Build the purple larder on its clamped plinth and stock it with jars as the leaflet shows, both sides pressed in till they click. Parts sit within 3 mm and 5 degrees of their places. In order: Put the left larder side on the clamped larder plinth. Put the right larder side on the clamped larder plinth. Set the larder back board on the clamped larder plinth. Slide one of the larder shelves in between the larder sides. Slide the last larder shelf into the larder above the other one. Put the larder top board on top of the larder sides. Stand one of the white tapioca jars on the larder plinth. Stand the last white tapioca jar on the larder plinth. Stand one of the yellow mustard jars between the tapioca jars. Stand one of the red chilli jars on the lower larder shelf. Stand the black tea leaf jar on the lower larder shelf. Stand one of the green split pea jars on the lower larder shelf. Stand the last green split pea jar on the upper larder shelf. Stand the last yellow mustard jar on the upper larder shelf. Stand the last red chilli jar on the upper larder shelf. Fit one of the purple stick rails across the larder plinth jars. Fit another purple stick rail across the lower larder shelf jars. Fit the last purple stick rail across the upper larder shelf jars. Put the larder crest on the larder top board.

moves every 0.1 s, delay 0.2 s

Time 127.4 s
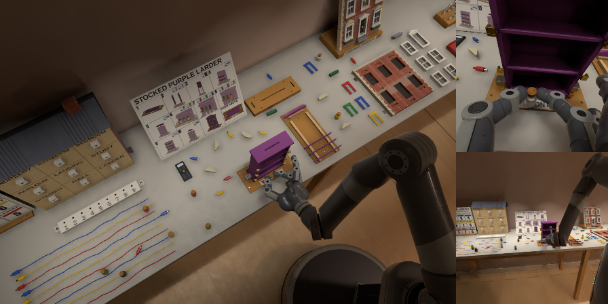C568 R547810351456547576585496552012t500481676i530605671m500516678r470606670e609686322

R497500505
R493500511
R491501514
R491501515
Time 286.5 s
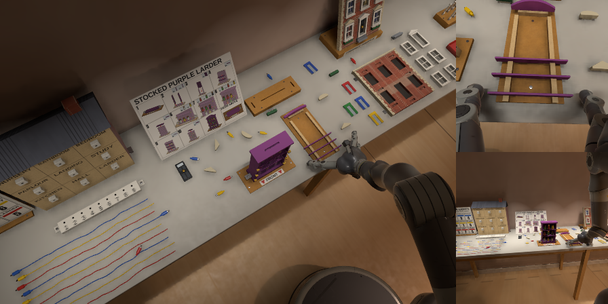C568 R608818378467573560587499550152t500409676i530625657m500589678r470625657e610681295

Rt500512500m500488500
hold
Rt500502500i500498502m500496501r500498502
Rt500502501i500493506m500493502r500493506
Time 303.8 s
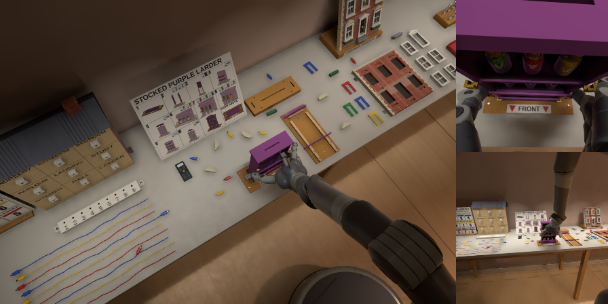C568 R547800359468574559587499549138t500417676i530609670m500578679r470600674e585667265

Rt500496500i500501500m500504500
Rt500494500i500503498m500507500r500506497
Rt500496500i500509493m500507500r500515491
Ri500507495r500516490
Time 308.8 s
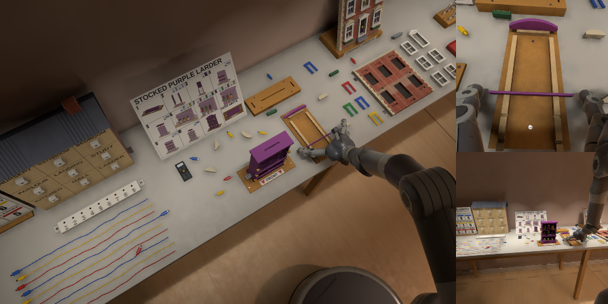C568 R600818393465571561587499550152t500409676i530625657m500589678r470625657e616685299

Rt500503501i500498502m500496501r500499501
Rt500503501i500493506m500495502r500495505
Rt500503502r500491507
Rt500505501i500492506m500493501r500491507
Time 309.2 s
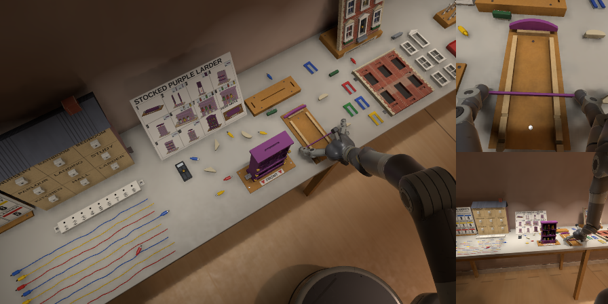C568 R599818393465571561587499550141t500417676i530624658m500581679r470624658e616685299

Ri500492506r500492506
R500499500t500505501i500492506r500492506
R500494500i500492505r500492505
R500488500t500505501i500492505m500493502r500492505
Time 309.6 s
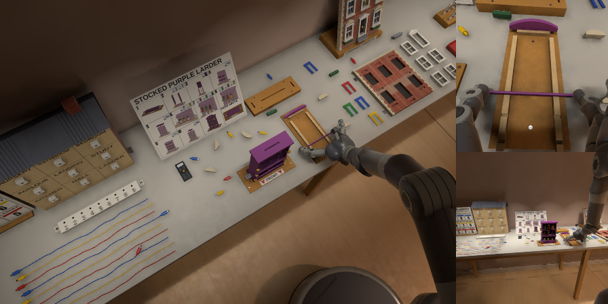C568 R599818393465571561587499550138t500418676i530614665m500579679r470614666e616685299

R500486500i500492505
R501487501i500492504r500494503
R501492501
R500497500
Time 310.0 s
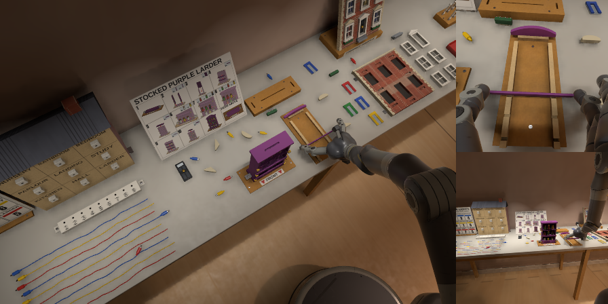C568 R599813393465571561587499550138t500419677i530605671m500580679r470606671e617681298

Ri500499501r500497501
hold
R500500499
R497497493
R494494485e489490490
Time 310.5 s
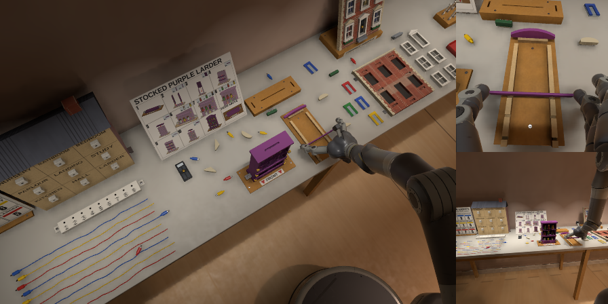C568 R599812393465571561587499550138t500418676i530600674m500580679r470600673e617680297

R489489473
R484486464501500499500
R480483460
R476481460e478476470
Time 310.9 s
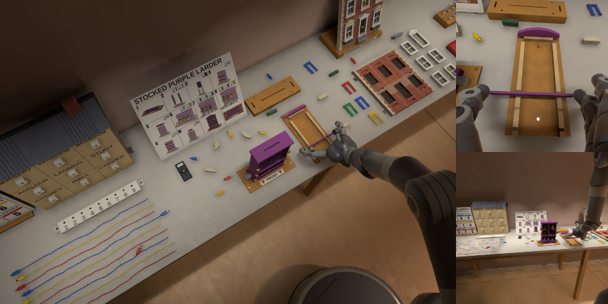C568 R596809384465571561587499550138t500418676i530600674m500580679r470599674e611673290

R471480464
R467479469501500499500
R463478474
R459477479
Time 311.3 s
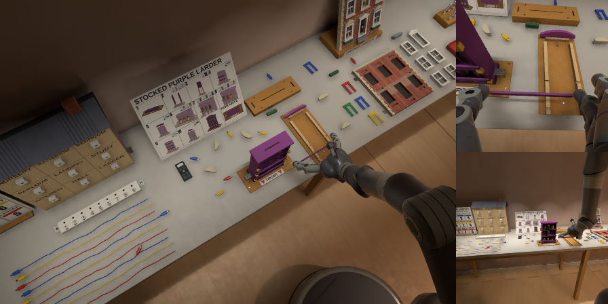C568 R584800367466571562587498550138t500418676i530600674m500580679r470599674e602662277

R455476484e485486468
R454475488e485489469
R456477490e488491473
R462480492e489494478
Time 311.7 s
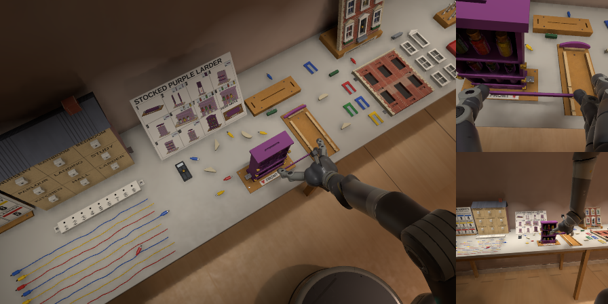C568 R568791360466570563587497550138t500418676i530600674m500580679r470599674e597657266

R472485494
R482491496
R492496498
R498498500
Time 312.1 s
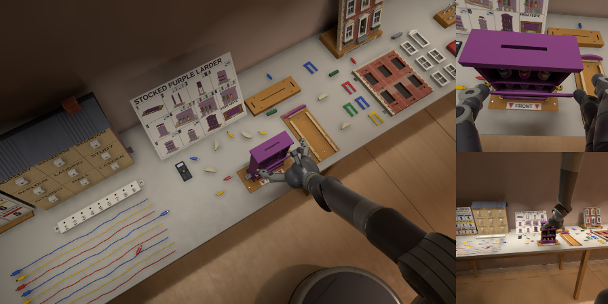C568 R552782356467570563587497550138t500418676i530600674m500580679r470599674e592654256

hold
hold
R498501504
R496502507
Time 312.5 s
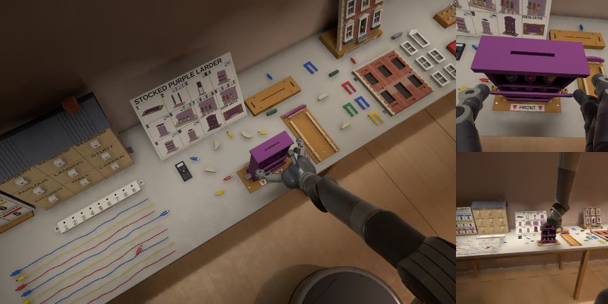C568 R549781356467570563587497550138t500418676i530600674m500580679r470599674e592654255

R495503508
R496504507
R497504504
R498505501
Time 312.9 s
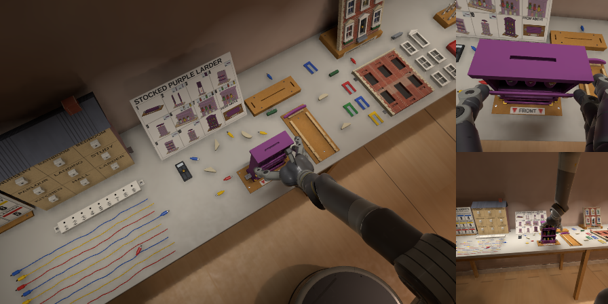C568 R548782358467570563587497550138t500418676i530600674m500580679r470599674e591655257

R498505499
R498504498499500500500
R499503499499500501500
R500502500499500502500
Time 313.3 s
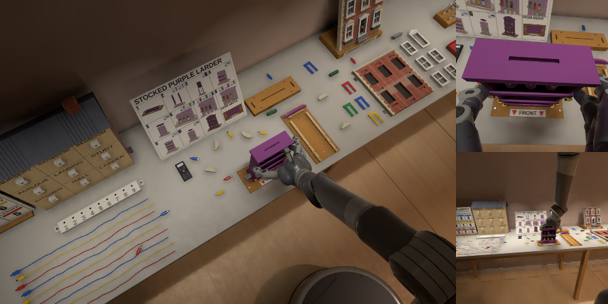C568 R547784359467570563587497550138t500418676i530600674m500580679r470599674e590657258

hold
R500501500
hold
hold
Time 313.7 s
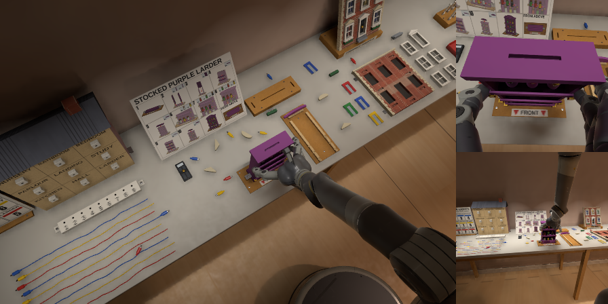C568 R547785359465571562587499550138t500419676i530600674m500580679r470599674e591657260

Rt500504501m500494501
R500500500t500501500m500498500
Rt500499500m500501500
Rt500497500m500502500
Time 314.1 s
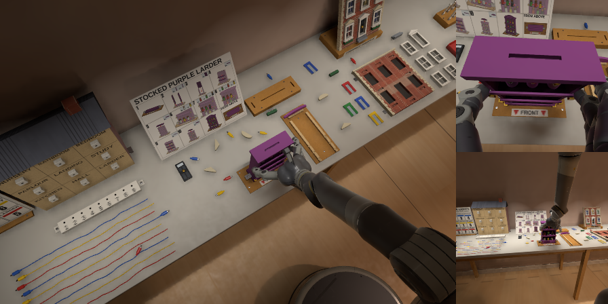C568 R547785359465571562587499550138t500419676i530600674m500580679r470599674e591657260

Rt500496501m500503501
Rt500496501m500504501
Rt500496500i500506497r500506497
Rt500497500i500515491m500503500r500515491
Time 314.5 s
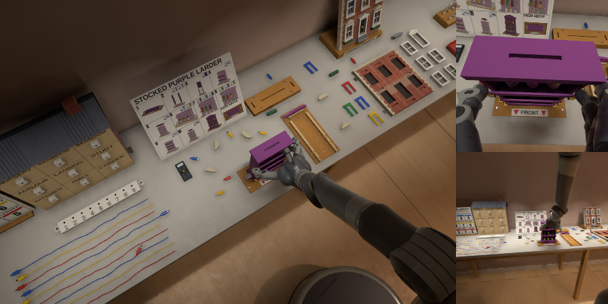C568 R547785359465571562587499550145t500415676i530600674m500584679r470599674e591657260

Rt500497499i500516490m500502499r500519489
Ri500515490r500517489
Ri500511491r500511492
R502497496i500508493r500506495
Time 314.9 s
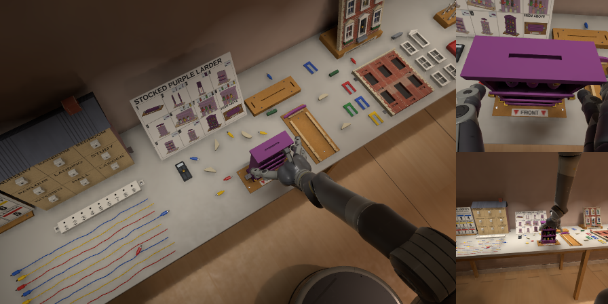C568 R547785359465571562587499550152t500411676i530612667m500587679r470612667e591657260

R505495493t500499500i500505495
R507492489i500503497
R508490488
R507491489i500501499r500501499
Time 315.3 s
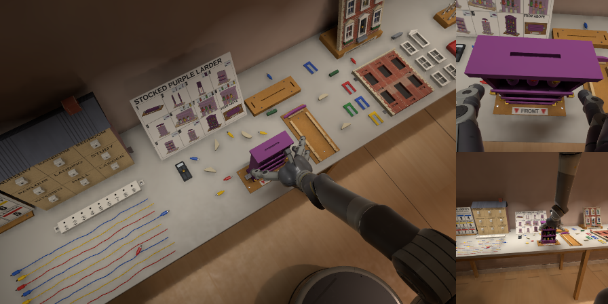C568 R548783357465571562587499550152t500410676i530623658m500588678r470624658e592655257

R505494492
hold
hold
R500500500r500502498
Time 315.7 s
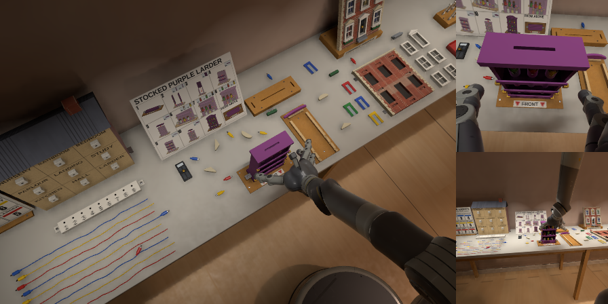C568 R550780352465571562587499550152t500409676i530624657m500588678r470624658e594652254

hold
Rr500502498
Ri500496504m500501500r500497502
Rt500499500i500485512r500487510
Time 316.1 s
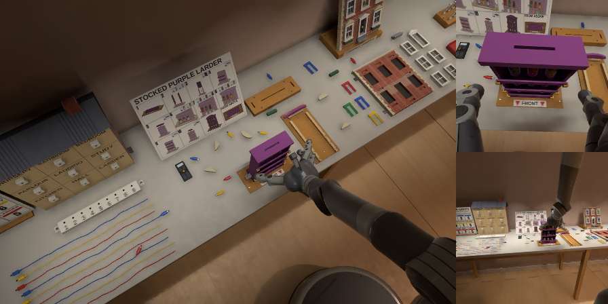C568 R551780352465571562587499550152t500409676i530624657m500588678r470623659e594651254

Rt500498500i500474518m500502500r500481513
Ri500471517m500502500r500477513
Ri500478511r500486507
Rr500495502
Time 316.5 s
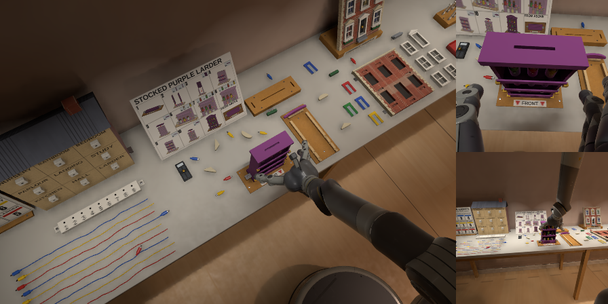C568 R550780352465571562587499550152t500408676i530607670m500590678r470604673e594651254

Ri500496502r500502498
Rr500505496
R501500500t500505500i500494500m500496500r500498497
R502500499499499499500t500512500i500487500m500488500r500490497
R505500498499498496500t500512500i500488500m500488500
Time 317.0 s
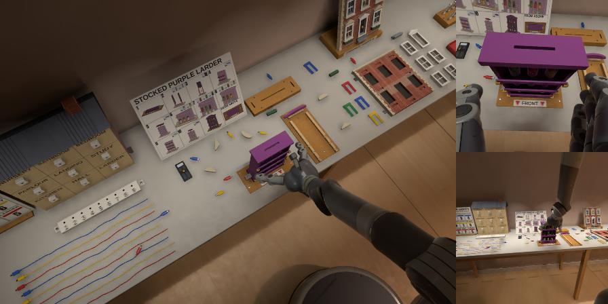C568 R551780352465571562587499550152t500407676i530591678m500591678r470589681e594651254

R510501497499497493500t500510500i500489500m500489500
R513502495498497490500t500508500i500488500m500489500r500491499
R517502495496495486500t500507500i500488500m500489500r500489500
R521501495495492483500t500506500i500488500m500489500r500489500
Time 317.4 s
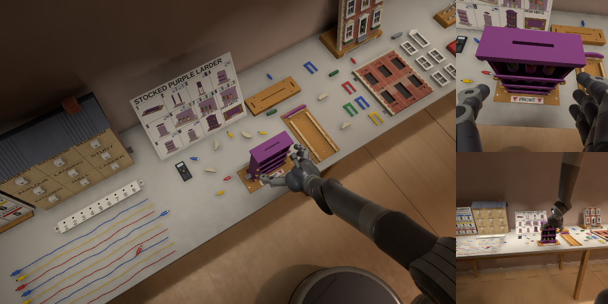C568 R553780351468574560585495552135t500420676i530577678m500578678r470578678e596650254

R524500498494490482500t500506499i500488500m500489500r500489500
R524500500493489482500t500507499i500488500m500489500r500489500
R524499503493488483500t500508499i500488500m500489500r500488500
R523499505492487485500t500509500i500488500m500489500r500488500
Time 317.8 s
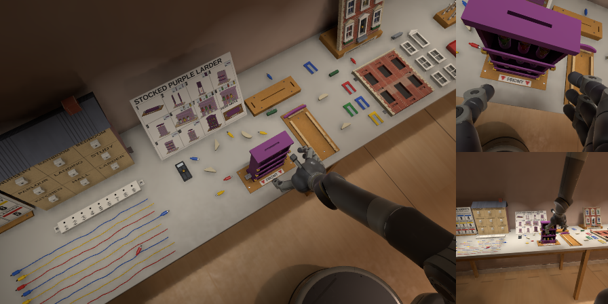C568 R562781349481584551575479562114t500427677i530563678m500565678r470566678e602647256

R522499508491487486500t500510500i500488500m500489500r500488500
R522499511491486487500t500510500i500488500m500488500r500488500
R521500513492485489500t500511500i500488500m500488500r500488500
R521501515492484491500t500511500i500488500m500488500r500488500
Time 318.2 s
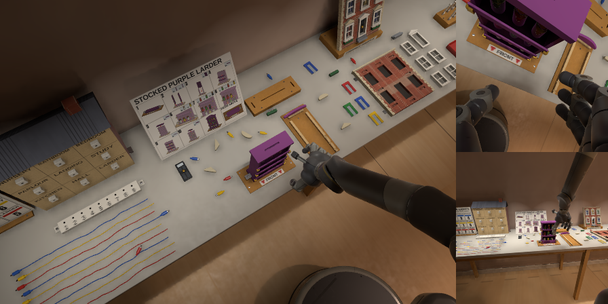C568 R573781351493592539556471578092t500436676i530549678m500552678r470552678e615647265

R522502518492483492500t500510500i500488500m500488500r500488500
R522503521492483492500t500511500i500488500m500487500r500488500
R521504523492482494500t500512500i500495500m500489500r500489500
R521506524493481495500t500512500i500495500m500494500r500494500
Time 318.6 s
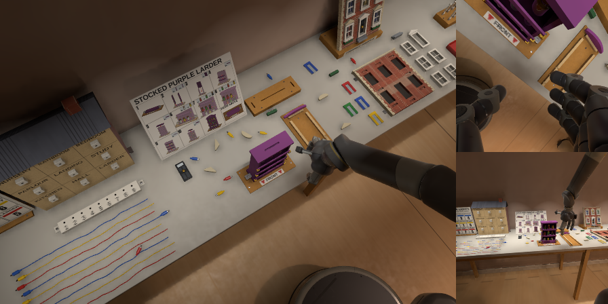C568 R584782358500597525527476593064t500449676i530533678m500536679r470536678e625652278

R523508527494481496500t500512500i500498500m500496500r500495500
R523510529494480498500t500512500r500498500
R523513531495480499500t500501500
R523516533497480499500t500507498i500495499m500495499r500495499
